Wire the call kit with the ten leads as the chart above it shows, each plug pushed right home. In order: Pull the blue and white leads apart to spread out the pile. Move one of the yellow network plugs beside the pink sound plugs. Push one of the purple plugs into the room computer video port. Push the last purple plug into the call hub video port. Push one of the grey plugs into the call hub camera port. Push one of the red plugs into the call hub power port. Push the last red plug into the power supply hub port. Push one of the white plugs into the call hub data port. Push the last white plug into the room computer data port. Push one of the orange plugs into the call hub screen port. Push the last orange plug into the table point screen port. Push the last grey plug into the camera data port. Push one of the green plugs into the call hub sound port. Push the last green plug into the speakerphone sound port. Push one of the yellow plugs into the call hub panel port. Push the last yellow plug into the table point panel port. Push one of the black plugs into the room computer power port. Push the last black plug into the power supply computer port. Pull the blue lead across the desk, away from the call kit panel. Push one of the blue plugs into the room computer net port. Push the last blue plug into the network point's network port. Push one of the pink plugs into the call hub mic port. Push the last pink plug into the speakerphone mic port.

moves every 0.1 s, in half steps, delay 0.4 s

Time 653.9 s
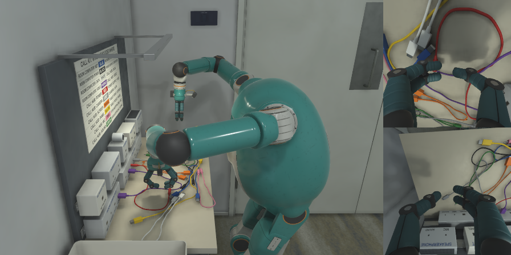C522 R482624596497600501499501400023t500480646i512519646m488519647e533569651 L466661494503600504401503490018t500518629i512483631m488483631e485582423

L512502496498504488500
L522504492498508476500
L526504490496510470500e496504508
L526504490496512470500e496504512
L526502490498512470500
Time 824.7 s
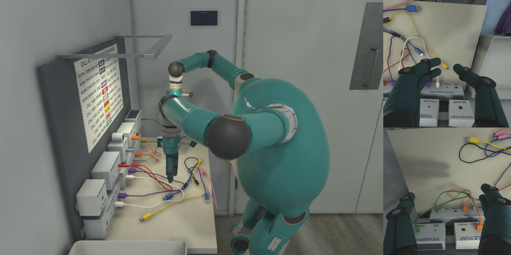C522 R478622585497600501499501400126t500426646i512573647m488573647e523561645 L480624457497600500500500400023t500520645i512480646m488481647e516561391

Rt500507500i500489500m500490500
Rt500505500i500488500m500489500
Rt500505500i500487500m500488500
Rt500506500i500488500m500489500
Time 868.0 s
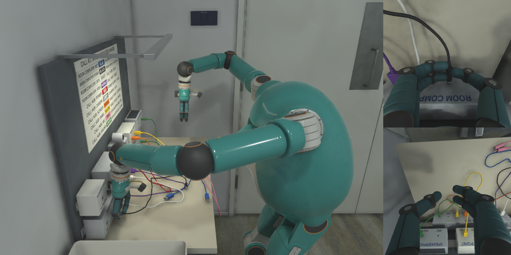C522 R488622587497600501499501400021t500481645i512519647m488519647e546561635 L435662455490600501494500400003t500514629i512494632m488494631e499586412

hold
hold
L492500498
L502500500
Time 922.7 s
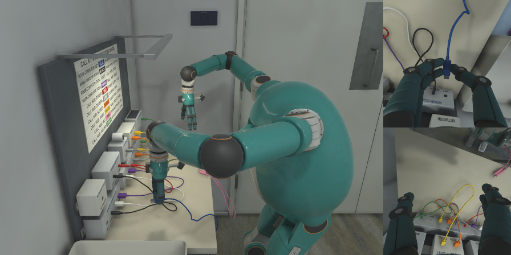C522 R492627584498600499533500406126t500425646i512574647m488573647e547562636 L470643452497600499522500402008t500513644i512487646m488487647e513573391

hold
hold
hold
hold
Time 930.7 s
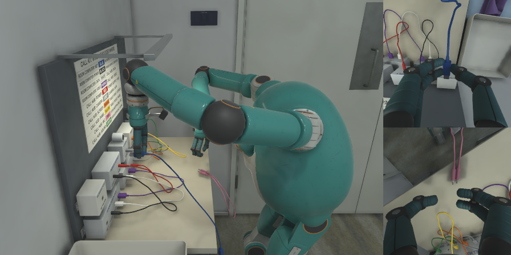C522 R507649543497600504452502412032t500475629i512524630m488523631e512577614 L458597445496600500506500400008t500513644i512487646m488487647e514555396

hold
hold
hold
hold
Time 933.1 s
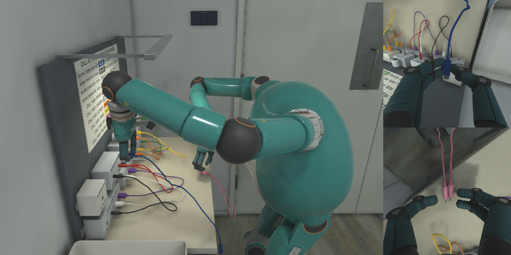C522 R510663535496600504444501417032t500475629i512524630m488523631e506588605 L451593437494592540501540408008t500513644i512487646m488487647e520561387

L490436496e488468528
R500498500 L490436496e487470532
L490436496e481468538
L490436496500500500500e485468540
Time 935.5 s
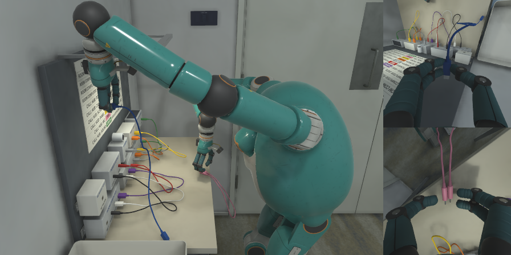C522 R510663534495600504444501417032t500475629i512524630m488523631e506589605 L444556433494589546499546411008t500513644i512487646m488487647e511544408

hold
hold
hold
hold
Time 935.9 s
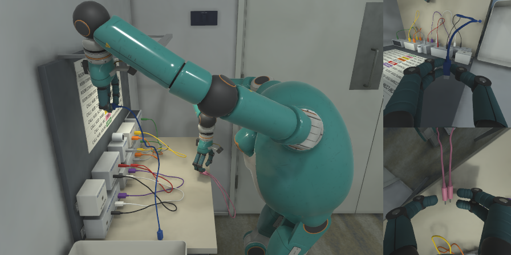C522 R510663534495600504444501417032t500475629i512524630m488523631e506589605 L444556433494589546499546411008t500513644i512487646m488487647e511544408

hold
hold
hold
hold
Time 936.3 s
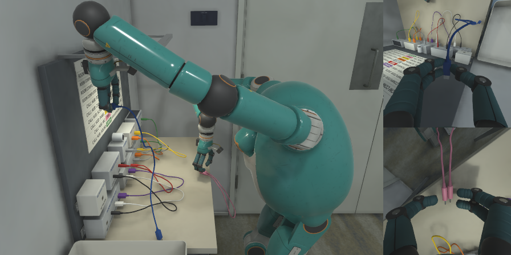C522 R510663534495600504444501417032t500475629i512524630m488523631e506589605 L444556433494589546499546411008t500513644i512487646m488487647e511544408

R500510500 L500512504
R500518500 L502522508
R500522500 L502528510
R498522500 L502526510
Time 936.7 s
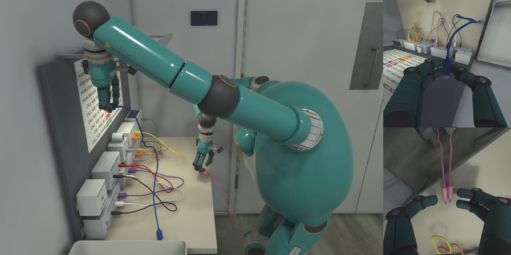C522 R510663534495600504444501417032t500475629i512524630m488523631e506589605 L444556433494589546499546411008t500513644i512487646m488487647e511544408

R500522500498502498500 L502526510
R500520500 L502526510
R500512500500500500500 L502526510
L502526510
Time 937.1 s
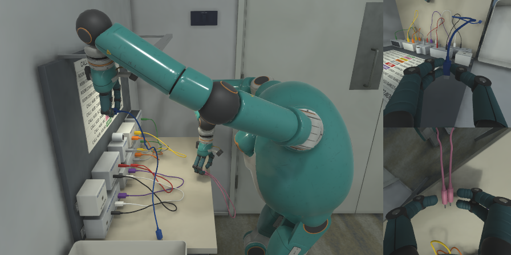C522 R510667534495600504444501417032t500475629i512524630m488523631e506591605 L445560435494589545500546411008t500513644i512487646m488487647e511547404

L502526510
L504528510
L502528512
L502526510
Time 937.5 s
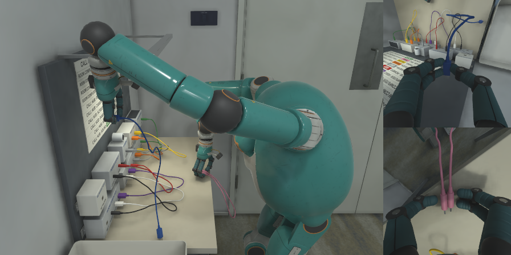C522 R510670534496600503444501417032t500475629i512524630m488523631e507594605 L445566437494589545500546411008t500513644i512487646m488487647e512550401

L502526510502500500500
L502522508
L502514506
hold
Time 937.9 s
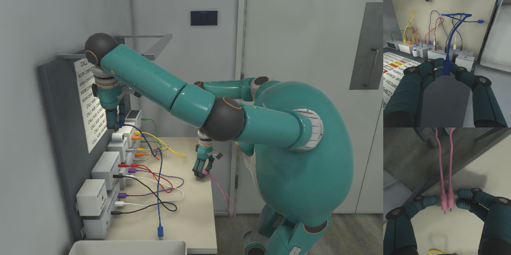C522 R510670534496600503444501417032t500475629i512524630m488523631e507594605 L446572440494589545500545411008t500513644i512487646m488487647e513554397

hold
hold
hold
Rt500504500i500496500m500495500 L506490506514500500500
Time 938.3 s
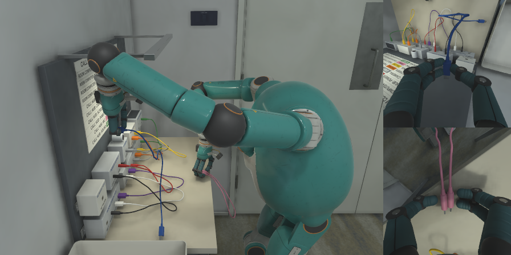C522 R510670534496600503444501417032t500475629i512524630m488523631e507594605 L446576441494589546500546411008t500513644i512487646m488487647e514556395

L514478512528500500500e518504478
R500500500t500504500i500496500m500495500 L518478516534500499500
Rt500503500i500496501 L520480524534500501500
L520490530532500500500
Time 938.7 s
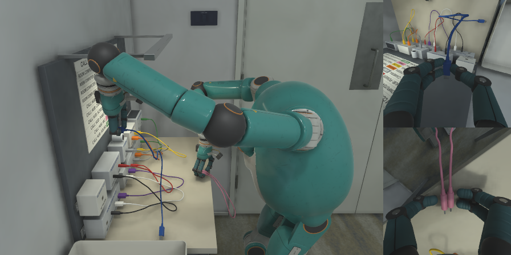C522 R510670534496600503444501417032t500475629i512524630m488523631e507594605 L446576442494588547500547412008t500513644i512487646m488487647e514556395

Rt500502498i500497499m500497498 L520494532528500500500
Rt500507496i500494497m500492497 L519496536518500500500
Rt500510494i500492495m500490495 L521494538
Rt500508496i500493497m500492497 L521494540
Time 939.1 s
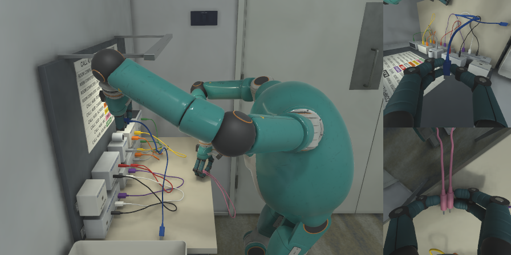C522 R510670534496600503444501417022t500480630i512519630m488518631e507594605 L450571446493574567500567426008t500513644i512487646m488487647e518559390

Rt500500501i500500501m500502501 L521494538
Rt500500502i500501502 L521494536
L519496532
Rm500501501 L510498518
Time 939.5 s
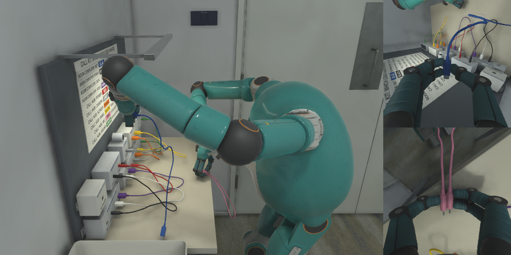C522 R510670534496600503444501417018t500481628i512517629m488516630e507594605 L454570454493567574500574433008t500513644i512487646m488487647e521562386

hold
L500500500
Rt500501500
hold
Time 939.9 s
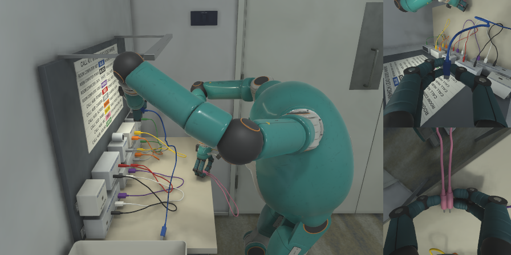C522 R510670534496600503444501417020t500481630i512518631m488518631e507594605 L458569462494567574500574433008t500513644i512487646m488487647e521561386

Rm500499499
Rt500502499
hold
hold
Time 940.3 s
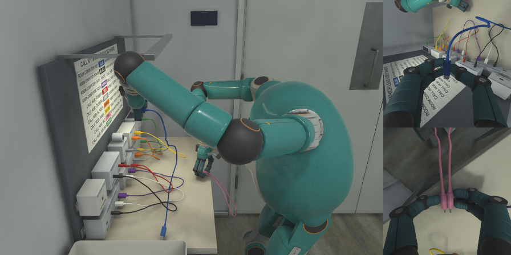C522 R510670534496600503444501417021t500480630i512518631m488519631e507594605 L458569462494567574500574433008t500513644i512487646m488487647e521561386

Rt500502499
Ri500499500m500499499
hold
Rt500503499m500498499
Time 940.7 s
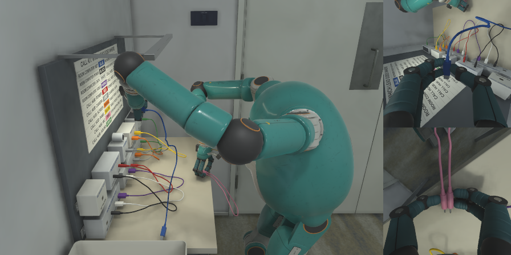C522 R510670534496600503444501417021t500481630i512518631m488518631e507594605 L458569462494567574500574433008t500513644i512487646m488487647e521561386

hold
hold
hold
hold
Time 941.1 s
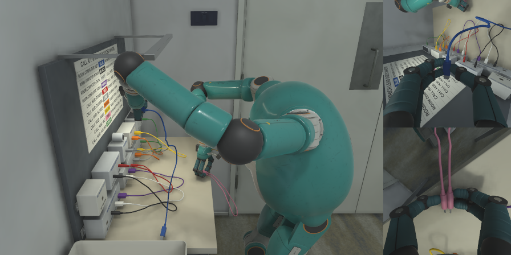C522 R510670534496600503444501417020t500481630i512518631m488518630e507594605 L458569462494567574500574433008t500513644i512487646m488487647e521561386

hold
hold
R488500508500510500500m500497500 L512520502e514500488
R476500516500522500500 L526540506
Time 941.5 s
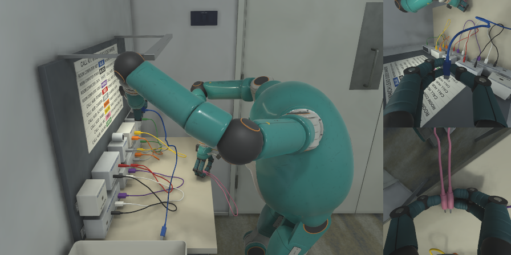C522 R510670534496600503444501417020t500481630i512518631m488518630e507594605 L458569462494567574500574433008t500513644i512487646m488487647e521561386

R472500524500530500500i500498499 L534552505
R470500528500534500500e512488522 L536556505
R473500534500540500500 L536560505
R479500540500546500500m500498499 L536558505
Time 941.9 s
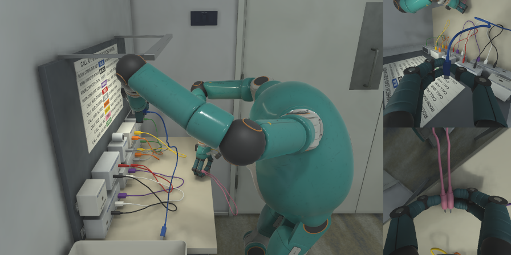C522 R508670536496600504440501420020t500481630i512518631m488518631e507593605 L460572462494567574500574433008t500513644i512487646m488487647e522561385

R485500550500550500500 L536558505492500500500
R491500558500550500500t500500499 L532558503482500500500
R497500562500546500500t500499500i500501500m500501500 L526560502478500502500e508492498
R503502562500542500500t500498500 L522564500476500502500
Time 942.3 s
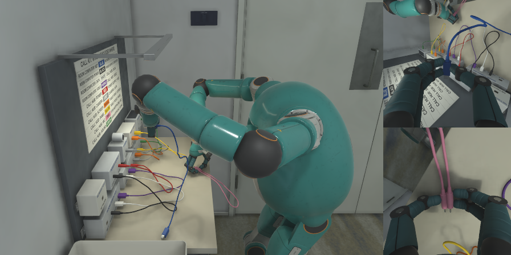C522 R503670542498600504420501440019t500482630i512517630m488517631e510592610 L468584463493567574500574433008t500513644i512487646m488487647e529565379

R503500562500532500500t500499501 L516564496476500500500
R503502564502520500500m500501500 L510566492476500500500
R499500564 L504564490476500500500
R499500564500496500500 L500566488476498500500
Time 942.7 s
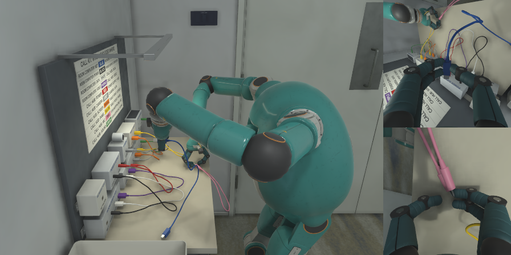C522 R501670555499600505404501471017t500483629i512517630m488516630e518590620 L474597464492576565500565424008t500513644i512487646m488487647e532565376

R493500566500484500500 L494566486476498502500
R487500564500474500500 L490564484476500502500
R483500560500466500500 L484560480476500500500e476508514
R477500558500462500500 L478558478476500500500e474506516
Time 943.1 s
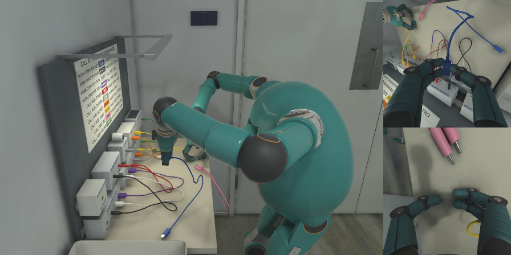C522 R502670568500600506401501483019t500482630i512517630m488517631e528586628 L476611462492586550500551414008t500513644i512487646m488487647e531566377

R473500552500462500500 L472554474476500502500
R469500546500462500500 L466550473476498502500
R465500543500464500500 L464548473476498502500
R465500539500468500500 L462546473476500502500
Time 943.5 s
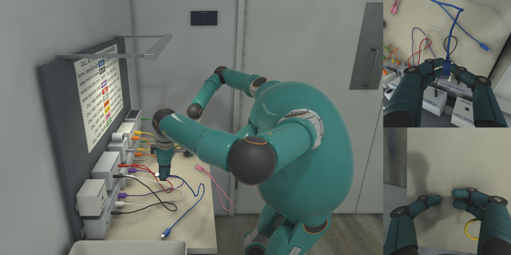C522 R499670582499600505407501464019t500482630i512517630m488517631e537581634 L473625457491593534500535406008t500513644i512487646m488487647e526569380

R465500533500472502500e498492498 L466542475478500502500
R466500527500474502500 L470536476482500502500
R470500524502476500500 L482522486488500500500
R476502520502480500500
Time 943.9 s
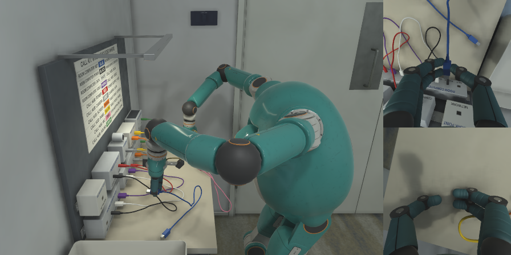C522 R492670592498600504420501440019t500482630i512517630m488517631e541578636 L466636451490598518500518402008t500513644i512487646m488487647e520572384

R484500512
hold
hold
hold
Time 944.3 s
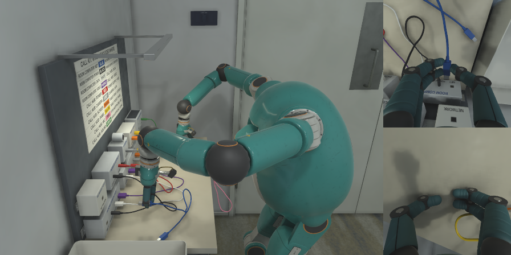C522 R485670598497600504433501426019t500482630i512517630m488517631e540578636 L461643447490599507500507400008t500513644i512487646m488487647e516574388

hold
hold
hold
hold
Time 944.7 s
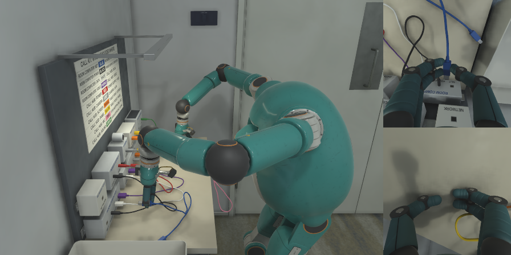C522 R484670599497600504435501424019t500482630i512517630m488517631e539578635 L461643447490599506500506400008t500513644i512487646m488487647e515574388

hold
hold
hold
R524482486 L480518492
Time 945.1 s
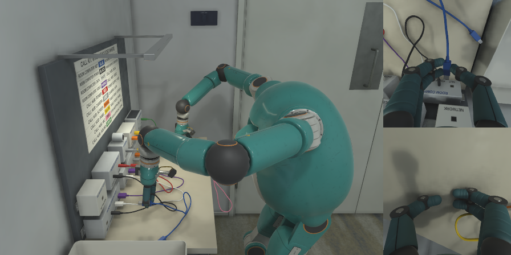C522 R484670599497600504434501424019t500482630i512517630m488517631e539578635 L461643447490599506500506400008t500513644i512487646m488487647e515574388

R547464467 L458536485
R557452453500506500500 L450544483
R557450443500510500500 L448542485502500500500
R551452433500510500500 L444540487
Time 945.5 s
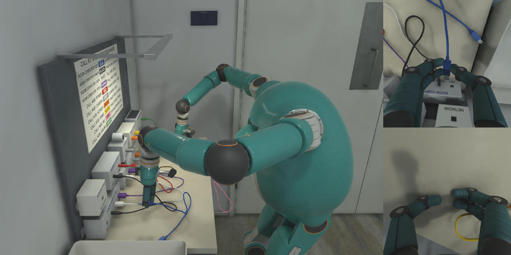C522 R484670598497600504434501424019t500482630i512517630m488517631e539578635 L460643447490599506500506400008t500513644i512487646m488487647e515574388

R543456425500510498500 L442536489
R537464417498512498500 L444530493
R531474412498512498500e446504473 L450522497
R525492408500510498500 L470512498
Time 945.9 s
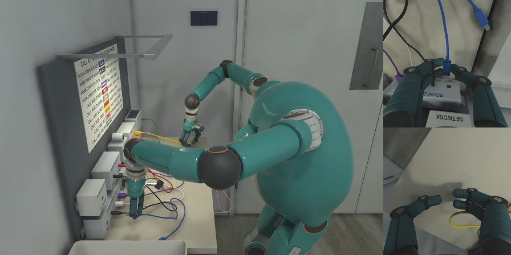C522 R496660587496600504431501428019t500482630i512517630m488517631e544573637 L449652443490599507500507400008t500513644i512487646m488487647e512580392

R519506406500510500500
R514516404500510500500
R513520408500510500500
R509520420
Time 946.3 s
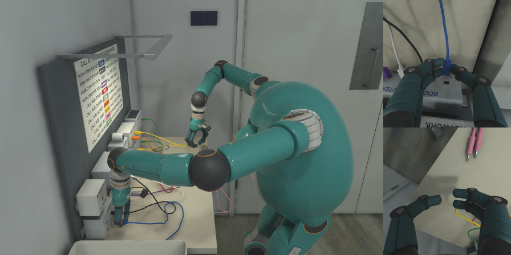C522 R504653569497600504425500434019t500482630i512517630m488517631e537573633 L438658442490599508500508400008t500513644i512487646m488487647e506585398

R507516438
R505508466
hold
R500500500
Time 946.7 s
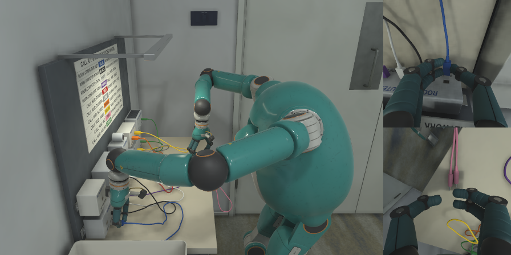C522 R507656549497600505421501439019t500482630i512517630m488517631e518581621 L438658442490599507500507400008t500513644i512487646m488487647e506586399

hold
hold
L492500500500498498500
L484500500
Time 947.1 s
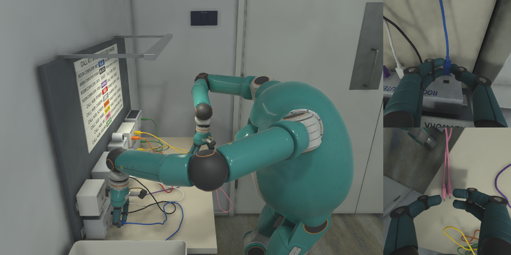C522 R507658543497600505421501439019t500482630i512517630m488517631e512585613 L438658442490599507500507400008t500513644i512487646m488487647e506586399

L482500502
L486500500
L488498500
L490498500
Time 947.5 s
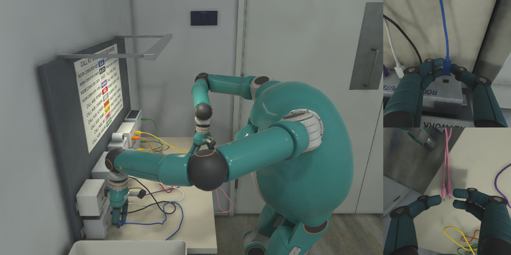C522 R507658543497600505421500439019t500482630i512517630m488517631e512585613 L437658442490599507501507400008t500513644i512487646m488487647e506586400

L492498500
hold
R500502500500502498500
hold
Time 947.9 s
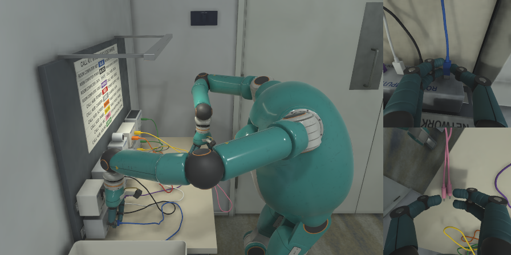C522 R507658543497600505421500439019t500482630i512517630m488517631e512585613 L434658442491599507501508400008t500513644i512487646m488487647e504587402

R500500500500500500500
hold
R498500500 L490500500
L484500500e492494512
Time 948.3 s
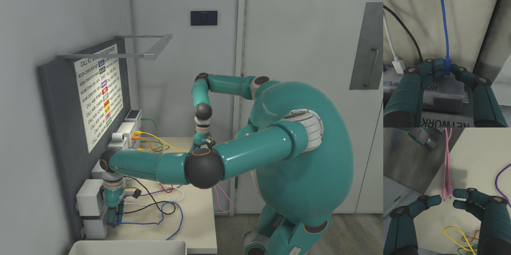C522 R507658543498600505420501439019t500482630i512517630m488517631e512585613 L434658442491599507501508400008t500512644i512487646m488487647e504587403

L480498500
L480498498
L476498498
L472498500
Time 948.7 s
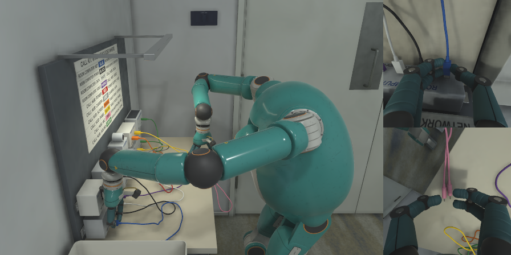C522 R507658543497600505421501439019t500482630i512517630m488517631e512585613 L433658442491599507501508400008t500513644i512487646m488487647e503587404

L478500500
hold
hold
L490500500
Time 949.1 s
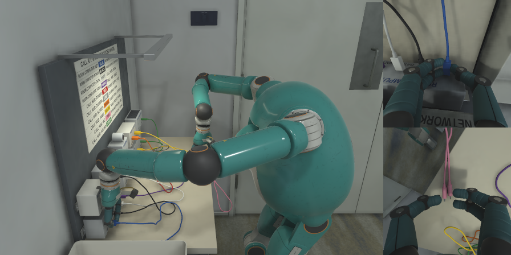C522 R508658543497600505421501439019t500482630i512517630m488517631e512585613 L432658442492599507500508400008t500513644i512487646m488487646e502587406

L500500500
L502500500
L500500500
hold
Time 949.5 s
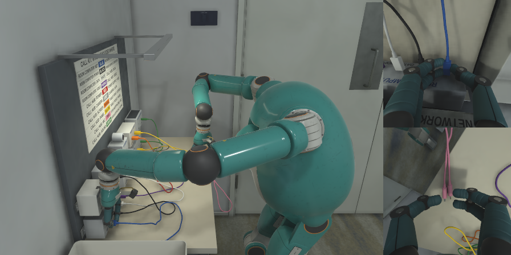C522 R508658543497600505421501439019t500482630i512517630m488517631e512585613 L432658442492599507500507400008t500513644i512487646m488487646e502587407

hold
Lt500475486i500521490m500521490
Lt500491496i500508497m500508497
Lt500501500i500499500m500499500
